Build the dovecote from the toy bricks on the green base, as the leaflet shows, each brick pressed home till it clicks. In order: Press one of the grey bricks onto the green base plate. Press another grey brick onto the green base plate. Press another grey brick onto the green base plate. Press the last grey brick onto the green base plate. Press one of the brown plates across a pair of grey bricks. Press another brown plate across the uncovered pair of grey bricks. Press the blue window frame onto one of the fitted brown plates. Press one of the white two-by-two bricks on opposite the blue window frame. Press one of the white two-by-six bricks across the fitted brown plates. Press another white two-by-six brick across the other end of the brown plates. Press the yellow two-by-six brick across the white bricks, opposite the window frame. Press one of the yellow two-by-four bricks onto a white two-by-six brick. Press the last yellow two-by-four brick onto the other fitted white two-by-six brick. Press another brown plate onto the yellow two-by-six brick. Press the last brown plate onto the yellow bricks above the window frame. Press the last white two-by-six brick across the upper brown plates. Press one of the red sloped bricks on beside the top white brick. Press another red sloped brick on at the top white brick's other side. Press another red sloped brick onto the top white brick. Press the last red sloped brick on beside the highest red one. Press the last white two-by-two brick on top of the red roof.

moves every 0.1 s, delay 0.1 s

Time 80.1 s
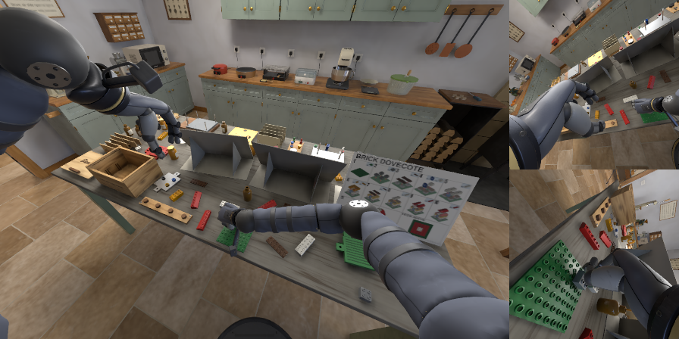C544 R476668347516587546406499534000t532556585i517554626m506544583r490541578l473540577e566597304 L449560330500600500486500401043t515482625i524424625m506424626r490460567l479461559e379551283 E500543

Ri500497499m500499494r500499494l503501491
R500500500499500500500t498498499i500496499m500500495r500500495
R501501501493500502500t497498499l501500499
R502501503487500504500
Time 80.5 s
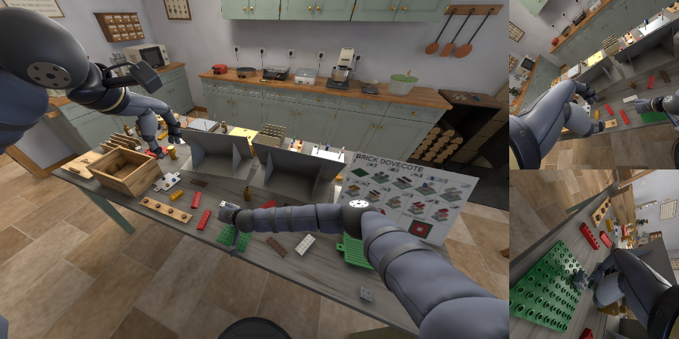C544 R476668347515588544406499534000t523545581i517549625m506543575r490540567l478539560e566596305 L449560330500600500486500401043t515482625i524424625m506424626r490460567l479461559e379551283 E500543

R503501504484500506500
R502501503483500506500
R502502503483500506500
R502502503483500506500e495482509
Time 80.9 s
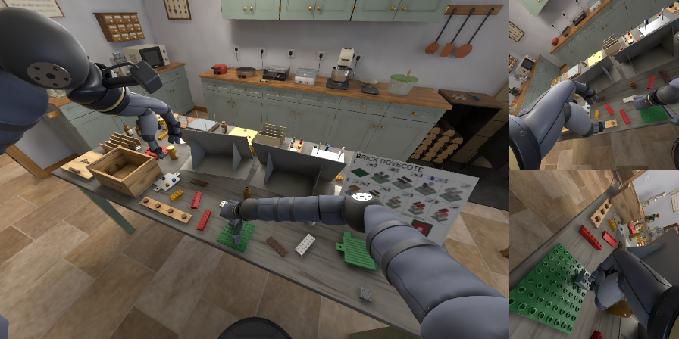C544 R477669347508597522406500534000t521544581i517548625m506543575r490540566l478539560e566590308 L449560330500600500486500401043t515482625i524424625m506424626r490460567l479461559e379551283 E500543

R502501503484500506500
R502502503486500505500
R501505502491500503500
R500507500
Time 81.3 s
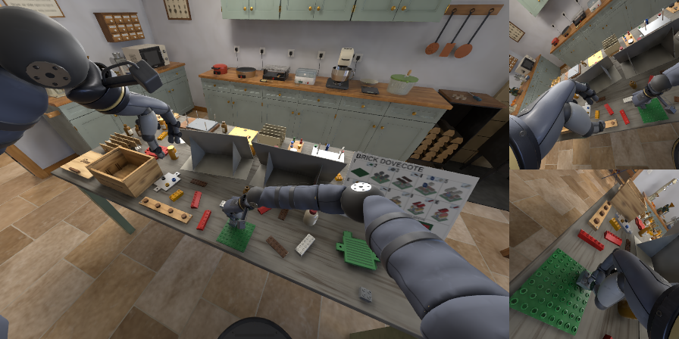C544 R477669348500600502406500534000t521544581i517547624m506543575r490540566l478539560e565587309 L449559330500600500486500401043t515482625i524424625m506424626r490460567l479461559e379551283 E500543

R500510499
R499513499
R500514500
R501516500i499506502
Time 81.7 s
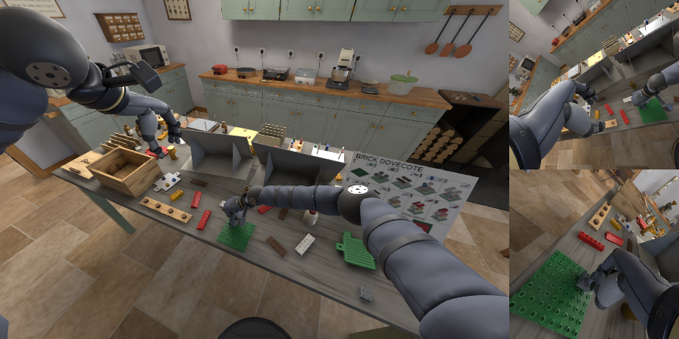C543 R476670349499600501406499534000t521544581i518544623m506543575r490540566l478539560e563589309 L449559330500600500486500401043t515482625i524424625m506424626r490460567l479461559e379551283 E500543

R502516499i499506502
R504514498i498509504
R506508496i498513505
R508502495i498514505
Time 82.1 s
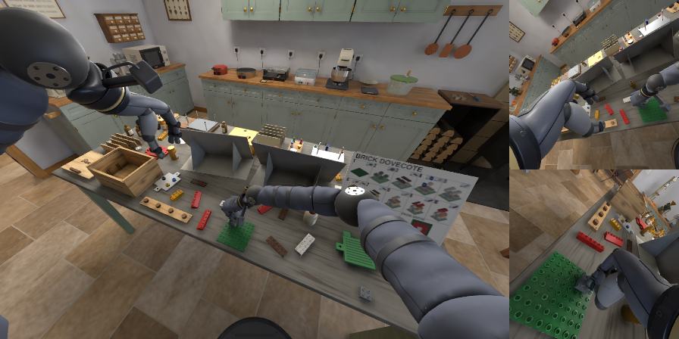C543 R475671350499600501406499534000t521544581i519539621m506543575r490540566l478539560e562589309 L449559330500600500486500401043t515482625i524424625m506424626r490460567l479461559e379551284 E500543

R506496497i498511504
R503491498i498511503e505490503
R500492499
Ri500498500
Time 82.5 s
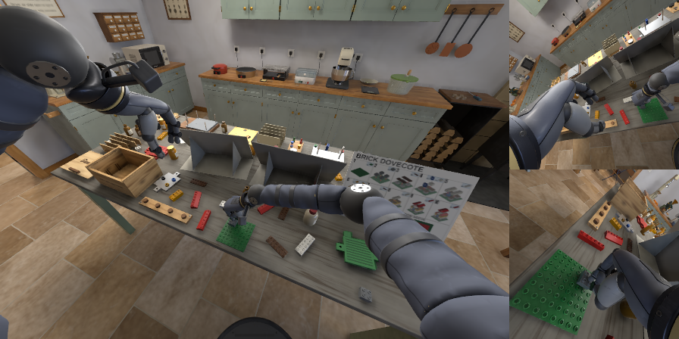C544 R477668348500600500406500534000t521544581i516553626m506543575r490540566l478539560e565586309 L449559330500600500486500401043t515482625i524424625m506424626r490460567l479461559e379551283 E500543

hold
Ri501494498
Ri501497499
hold
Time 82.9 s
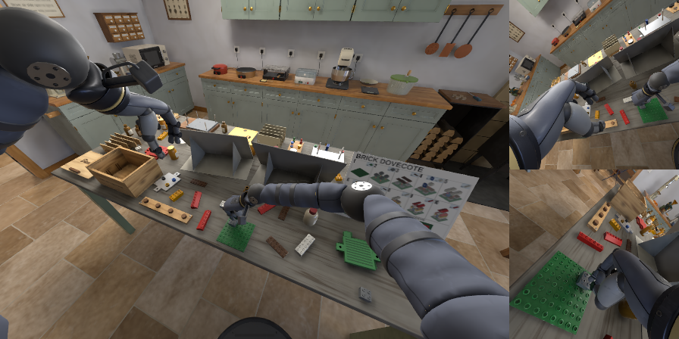C544 R477668348500600500406500534000t521544581i517547624m506543575r490540566l478539560e565586310 L449559330500600500486500401043t515482625i524424625m506424626r490460567l479461559e379551283 E500543

hold
R500500499
R500500499i499502501
hold
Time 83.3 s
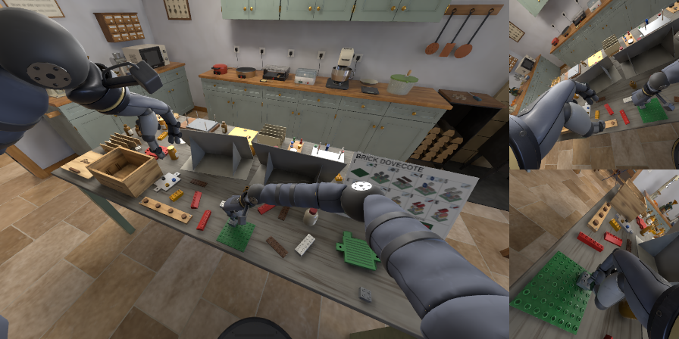C544 R477668347500600500406500534000t521544581i518546624m506543575r490540566l478539560e565586310 L449560330500600500486500401043t515482625i524424625m506424626r490460567l479461559e379551283 E500543

hold
R500486500
R500473500
R500469500
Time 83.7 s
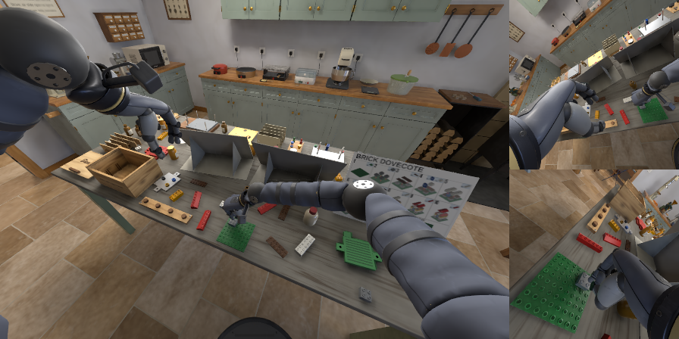C544 R477662348500600500406500534000t521544581i517548625m506543575r490540566l478539560e567583310 L449560330500600500486500401043t515482625i524424625m506424626r490460567l479461559e379551283 E500543

R500474499
R500483500
hold
hold
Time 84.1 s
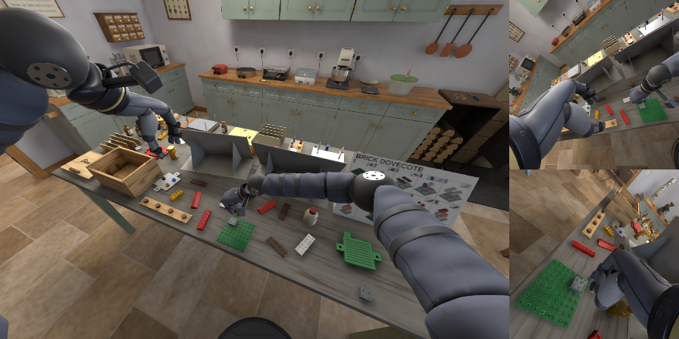C544 R477655347500600500406500534000t521544581i517548625m506543575r490540566l478539560e569579312 L449560330500600500486500401043t515482625i524424625m506424626r490460567l479461559e379551283 E500543

hold
Rt500501502i500503501
Rt499499517i499517504m499501511
Rt497481538i501535504m498513533
Rt495458540i503546500m499544547
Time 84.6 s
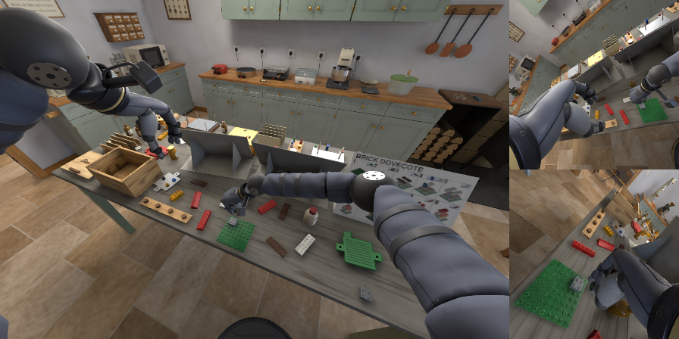C544 R477655348500600500406500534000t520544591i516559627m506543582r490540566l478539560e569579312 L449560330500600500486500401043t515482625i524424625m506424626r490460567l479461559e379551283 E500543

Rt495448524i506536497m501557537l501500500
Rt497463506i506523496m502548516
Rt499481498i504512497m502525502
hold
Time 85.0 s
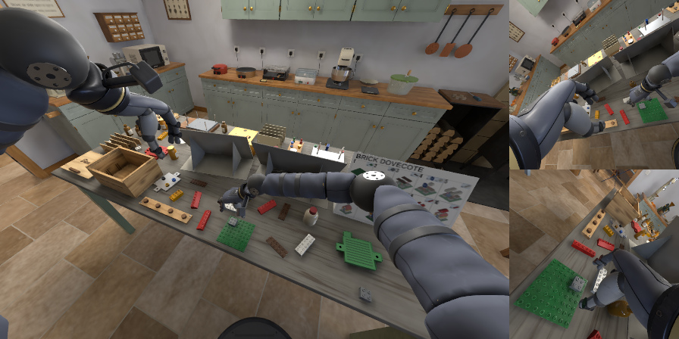C544 R477655347500600500406500534087t515495625i522598627m506597626r490540566l478539560e569579311 L449560330500600500486500401043t515482625i524424625m506424626r490460567l479461559e379551283 E500543

hold
hold
Rt500499500i500501500
R508496498500503500500t500512501i500492501m500492500
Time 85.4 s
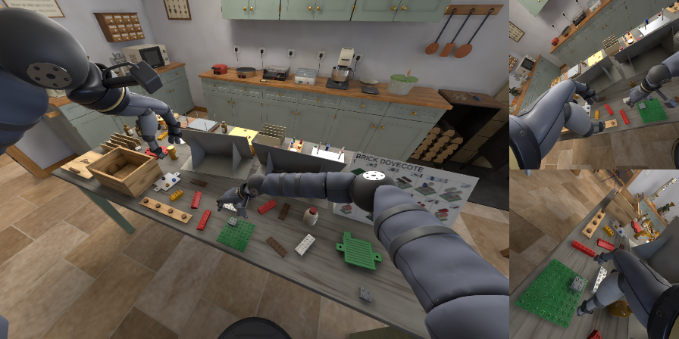C544 R477655347500600500406500534096t515488623i524605624m507606626r490540566l479539560e569579311 L449560330500600500486500401043t515482625i524424625m506424626r490460567l479461559e379551283 E500543

R523488496500508500500t500516501i500488501m500489500e525485499
R541484493500513500500t500514501i500490500m500489500
R554486491500516500500i500495499m500489500
R562491489499517500500i500493499m500488500
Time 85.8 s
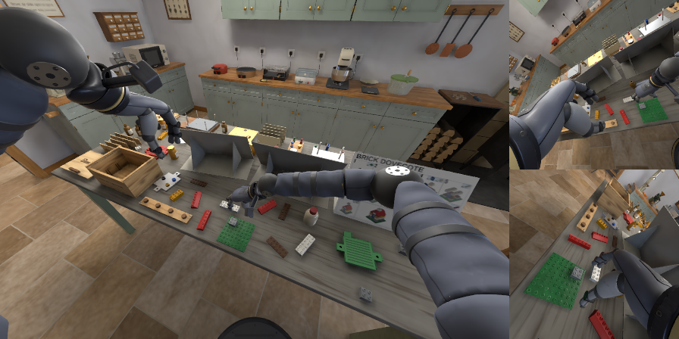C544 R493650345500600501413500549073t515505626i523592626m506593626r490540566l479539560e585573309 L449559330501600500486500401043t515482625i524424625m506424626r490460567l479461559e379551283 E500543

R563493489499518500500t500501498i500490500m500488500
R563495489500518500500t500508500i500490500m500488500
R563497489500518500500t500511500i500489500m500495500e551498464
R563498489499518500500t500510500i500496500m500495500e546496462
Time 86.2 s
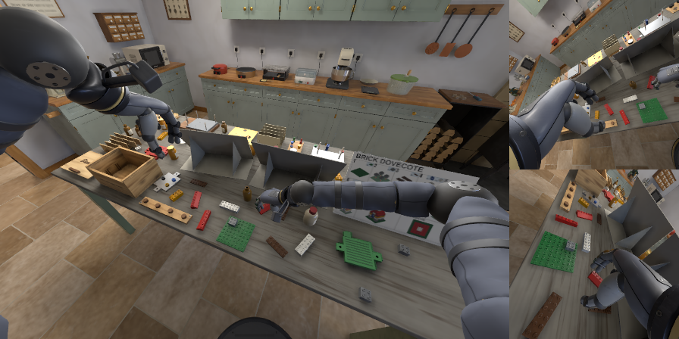C544 R520647341500600501429499571054t515511625i523580626m506579626r490540566l479539560e609573295 L449559330501600500486500401043t515482625i524424625m506424626r490460567l479461559e379551283 E500543

R563498489499518500500t500502500i500495500e542494460
R563499489500518499500t500506499i500495499m500493499l500501499e538493458
R564499489500518499500t500502500i500498500m500499500
R563500489499518500500t500507499i500496499m500497499
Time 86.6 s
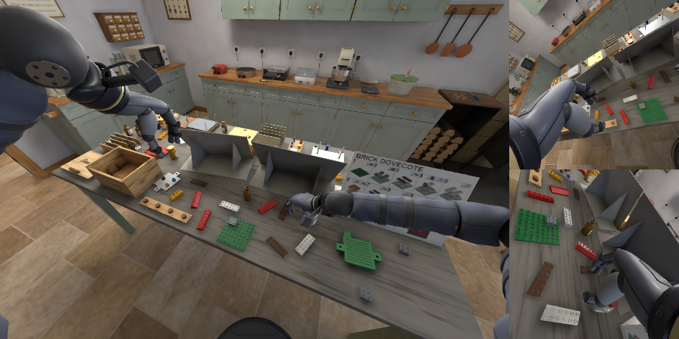C544 R547647336500600501451499587041t515517624i523574625m506574625r490540566l478539559e625571277 L449559330500600500486500401043t515482625i524424625m506424626r490460567l479461559e379551283 E500543

R563501489499518500500t500501500i500501500m500502500l500500501
R563501490500518500500
R564501490500518499500t500498500
R563502489500518499500
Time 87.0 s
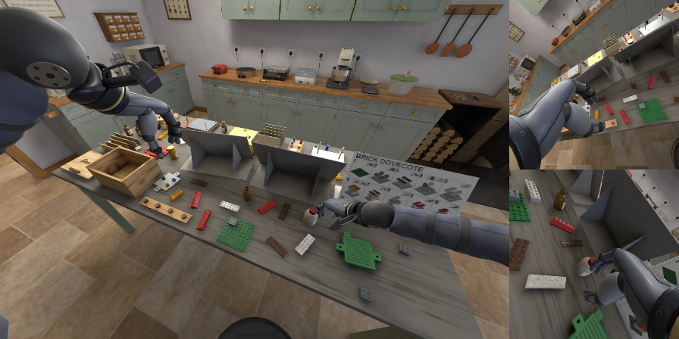C544 R571647332499600500473499596041t515519624i523575625m506575625r490540566l478539560e633568262 L449559330500600500486500401043t515482625i524424625m506424626r490460567l479461559e379551283 E500543

R563502489500518500500l501500500
R563503489499518500500
R563503490500518500500
R563504490500518500500
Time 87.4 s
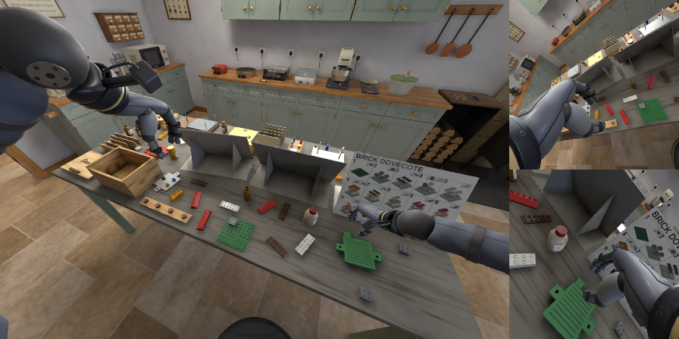C544 R599648327499600500499500600042t515518624i523575625m506575625r490540566l479539560e638563245 L449559330500600500486500401043t515482625i524424625m506424626r490460567l479461559e379551283 E500543

R564505489500519499500
R564506489500519499500
R563507489500518500500
R561509490500517500500
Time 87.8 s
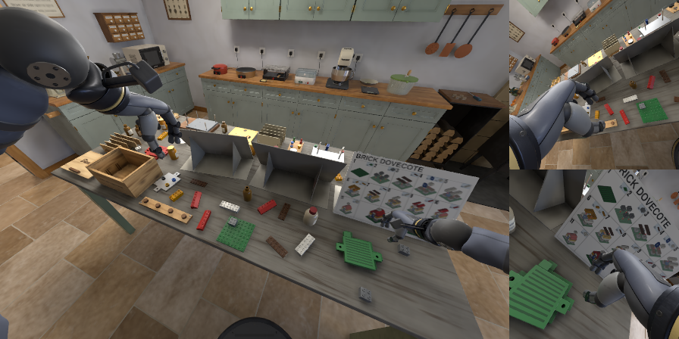C544 R629651322499600500530500595042t515518624i523575625m506575625r490540566l479539560e640558234 L449559330500600500486500401043t515482625i524424625m506424626r490460567l479461559e379551283 E500543

R557511491500517500500
R546515492500514499500
R529520495500509499500
R513518498500505500500
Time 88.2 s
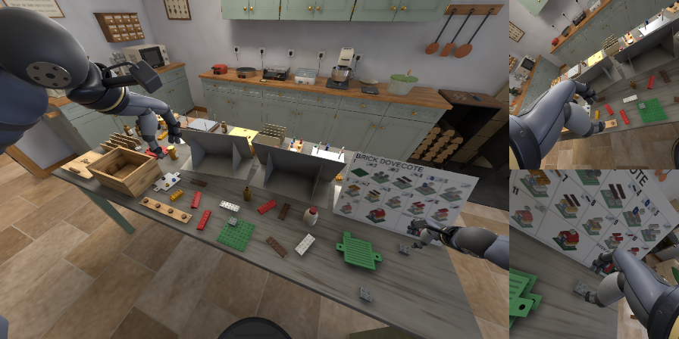C544 R648656319500600500547500588042t515518624i523575625m506575625r490540566l479539560e639558234 L449559330500600500486500401043t515482625i524424625m506424626r490460567l479461559e379551283 E500543

R504509500
hold
hold
hold
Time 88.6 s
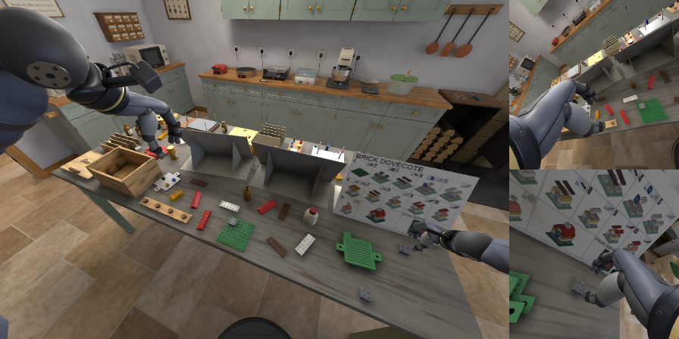C544 R650659319499600501550500587042t515518624i523575625m506575625r490540566l479539560e639559236 L449559330500600500486500401043t515482625i524424625m506424626r490460567l479461559e379551283 E500543

R500509499499500499500
R500519499
R500525500
R500524500
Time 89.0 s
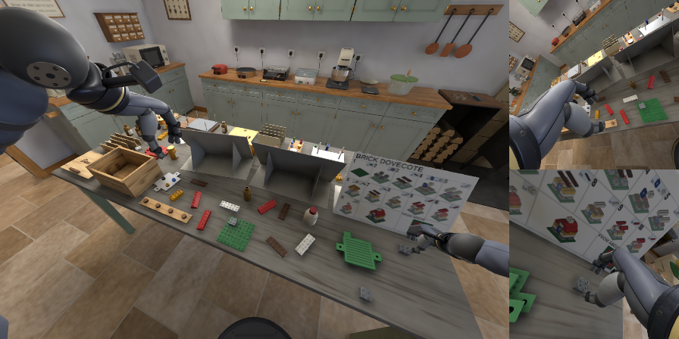C544 R650665319500600500550500587042t515518624i523575625m506575625r490540566l479539560e639561238 L449559330500600500486500401043t515482625i524424625m506424626r490460567l479461559e379551283 E500543

R500522499
R500519499
R500511500
hold
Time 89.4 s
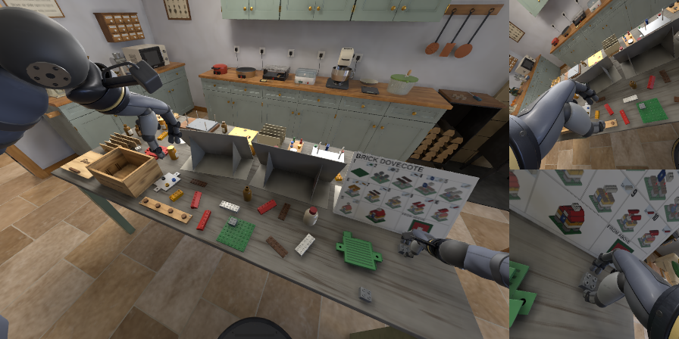C544 R650674318500600500550500587042t515518624i523575625m506575625r490540566l479539560e638566244 L449559330500600500486500401043t515482625i524424625m506424626r490460567l479461559e379551283 E500543

hold
hold
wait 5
R500501500
R500503500
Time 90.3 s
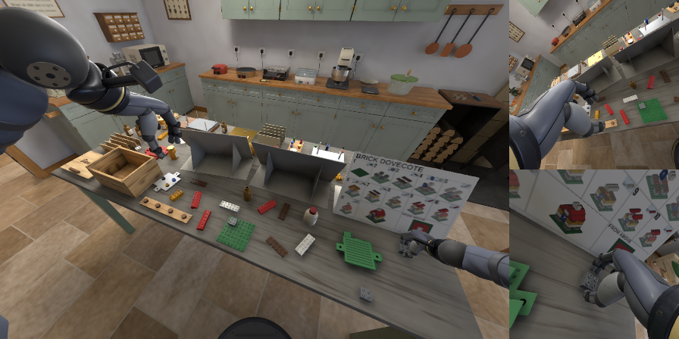C544 R650674319500600500550500587042t515518624i523575625m506575625r490540566l479539560e638566244 L449559330500600500486500401043t515482625i524424625m506424626r490460567l479461559e379551283 E500543

R500504500
R500504500
R500504500
R500503500
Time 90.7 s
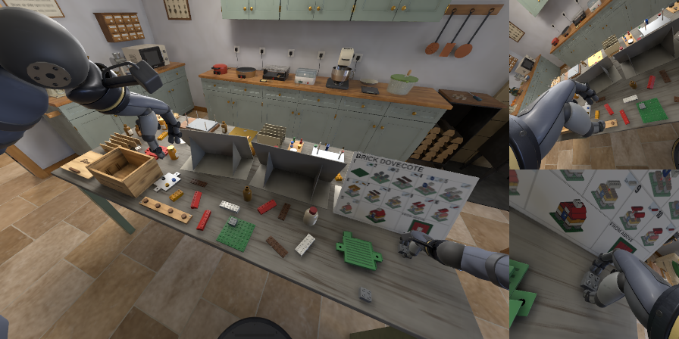C544 R650676319500600500550500587042t515518624i523575625m506575625r490540566l479539560e638567244 L449559330500600500486500401043t515482625i524424625m506424626r490460567l479461559e379551283 E500543

R500503500
R500503500
R500504500i501501500
R500500500
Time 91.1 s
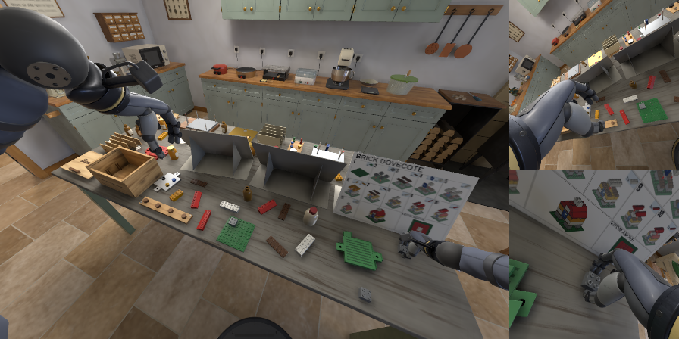C544 R651676319500600500550500587042t515518624i523575625m506575625r490540566l479539560e638568245 L449559330501600500486500401043t515482625i524424625m506424626r490460567l479461559e379551283 E500543

Rm500501500
hold
hold
hold
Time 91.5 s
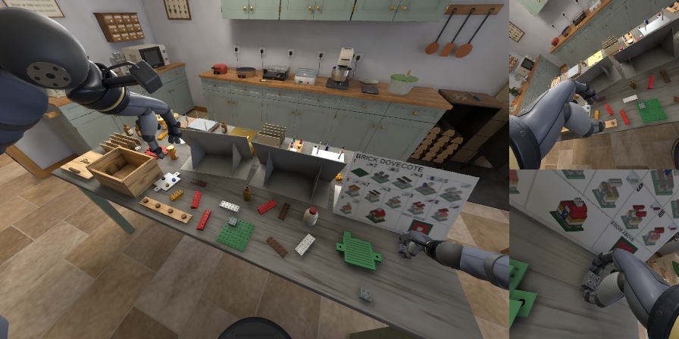C544 R650676319500600500550500587043t515518624i524575625m506576625r490540566l479539560e638568245 L449559330500600500486500401043t515482625i524424625m506424626r490460567l479461559e379551283 E500543

hold
R499497500500499500500i499500500
R499494500t500504500i499497500m500496500
Ri500496500
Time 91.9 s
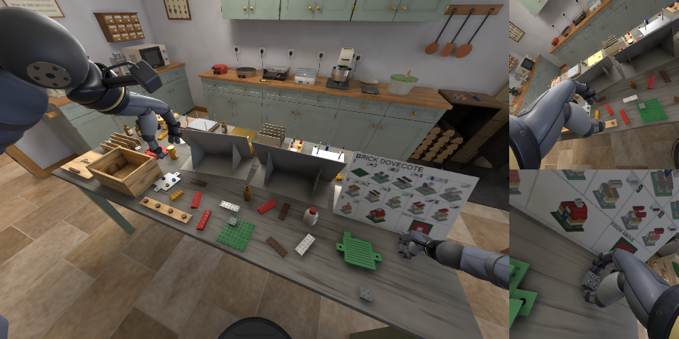C544 R650675319500600500549500587043t515518624i524575625m506576625r490540566l479539560e638567244 L449559330500600500486500401043t515482625i524424625m506424626r490460567l479461559e379551283 E500543

Rt500504500i500496500m500496500
Rt500504500i500496500m500496500
Ri500496500m500496500
Rt500503500i500496500m500496500
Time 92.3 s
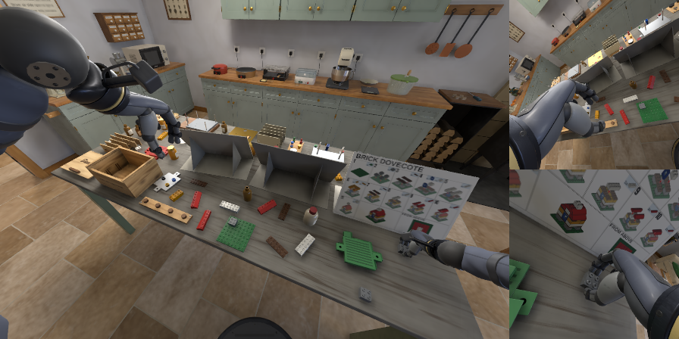C544 R650675319500600500549500587032t515523624i524570625m506570625r490540566l479539560e638567244 L449559330500600500486500401043t515482625i524424625m506424626r490460567l479461559e379551283 E500543

Rt500503500i500496500m500496500
Rt500499500i500499500m500498500
R500498500t501512497i499495499m500495498r500500499l500500499
R499484500500497500500t502525492i499490497m499490496r500500497l500500497
R495468501500494500500t504535487i498484495m499485494
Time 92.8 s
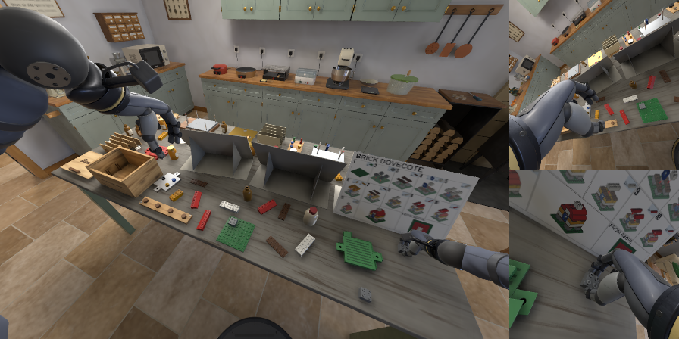C544 R650674319500600500548500587027t515525624i523567625m506567625r490540565l479539559e638567244 L449559330500600500486500401043t515482625i524424625m506424626r490460567l479461559e379551283 E500543

R484456502500489500500t503533488m499485494r500500497l501500497
R470453504500485500500i498483494m499484493r500500497l501501498
R456459506500483500500l501501498
R445468508500482500500r500500497l500500498
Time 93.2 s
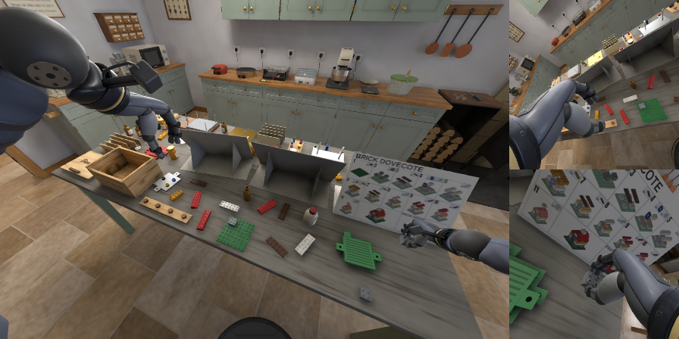C544 R638654321501600500529500596025t515526624i523567625m505567625r490540561l479540555e640558234 L449559330500600500486500401043t515482625i524424625m506424626r490460567l479461559e379551283 E500543

R440477509500481501500
R438483510500481501500t503533487r500501497l500500498
R436488510500482501500
R435492509500482500500l500501498
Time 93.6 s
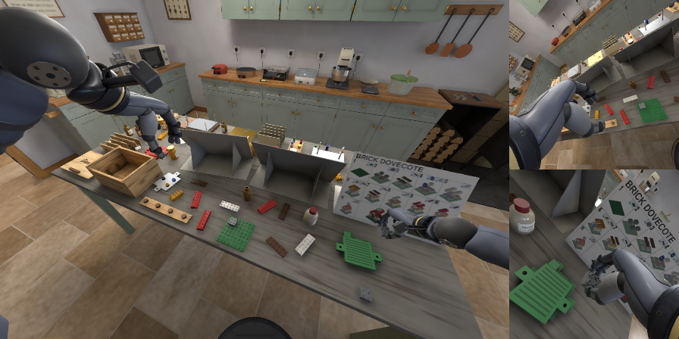C544 R612646324501600500502500600025t515526624i523567625m505567624r490541558l479540553e639558236 L449559330500600500486500401043t515482625i524424625m506424626r490460567l479461559e379551283 E500543

R435495509500482500500
R435497510500482501500m500484494r499501499
R435499510500482501500e493516536
R435501509500482500500r500501499l500501499
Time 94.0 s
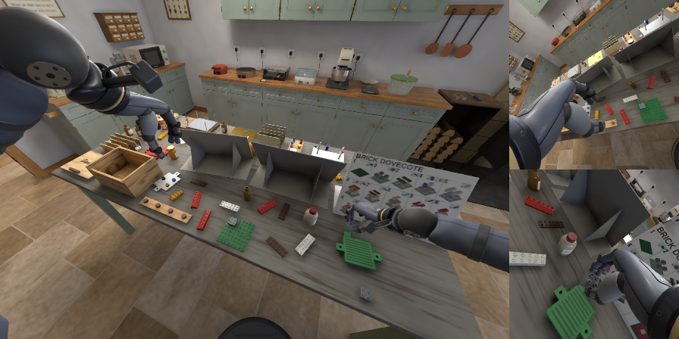C544 R587644328500600500479500598025t515526624i523567625m506567625r490541557l478541552e639563244 L449559330500600500486500401043t515482625i524424625m506424626r490460567l479461559e379551283 E500543

R435502509500482500500
R435504509500482500500
R435505509500482501500r500501499
R435507509500482501500e475517546
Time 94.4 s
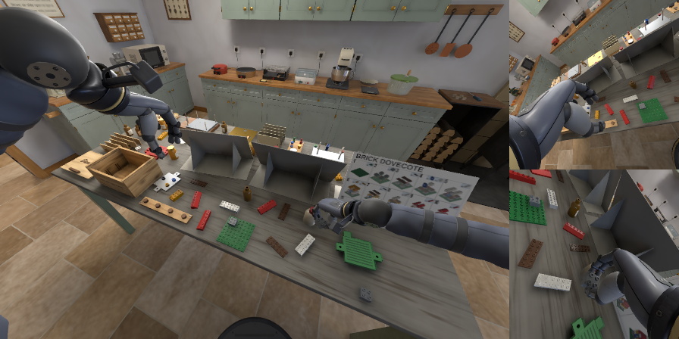C544 R559646332501600500454500589025t515526624i524567625m506567625r490542556l478542551e633571262 L449559330500600500486500401043t515482625i524424625m506424626r490460567l479461559e379551283 E500543

R436508510500482500500
R436508510500482500500
R436510509500482500500
R436512509501482501500
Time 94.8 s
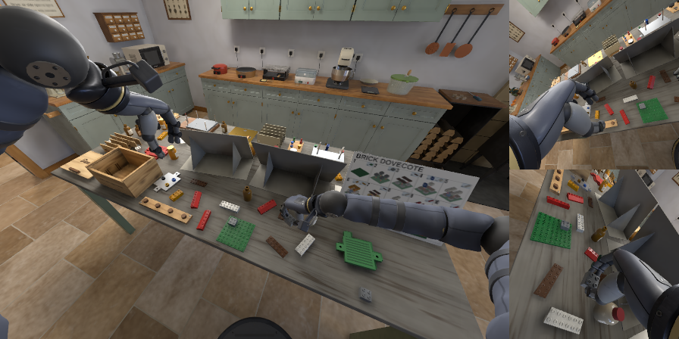C544 R528650336501600500429501570025t515526624i524567625m506567625r490543556l478542551e615580286 L449559330500600500486500401043t515482625i524424625m506424626r490460567l479461559e379551283 E500543

R437514508501482501500e453510538
R438515508500482500500
R442517509500483500500
R447520508501484501500
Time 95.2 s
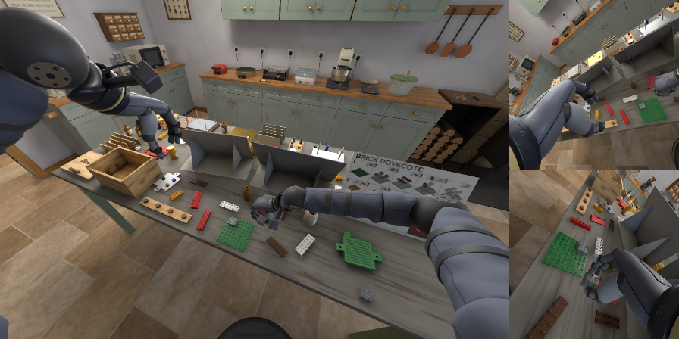C544 R502657340501600500413501549025t515526624i524567625m506567625r490543556l478542551e594584301 L449560330500600500486500401043t515482625i524424625m506424626r490460567l479461559e379551283 E500543

R463523505501488501500
R481524502500493500500
R494516501
R499505500501499501500
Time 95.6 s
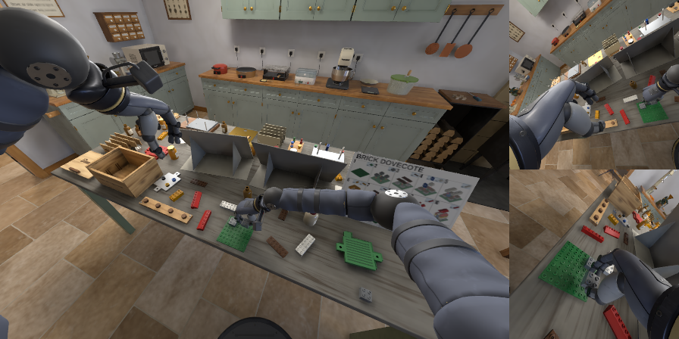C544 R491665341501600500407501538025t515526624i524567625m506567625r490543556l478542551e582588305 L449560330500600500486500401043t515482625i524424625m506424626r490460567l479461559e379551283 E500543

R501500500
hold
R500501500
R501506499
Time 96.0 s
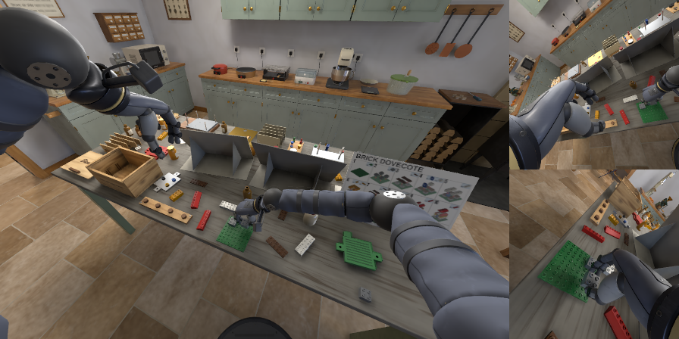C544 R491666341500600501407500538025t515526624i524567625m506567625r490543556l478542551e582589305 L449560330500600500486500401043t515482625i524424625m506424626r490460567l479461559e379551283 E500543

R502512499500500501500
R502515499e497505499
R501514500
R500510500
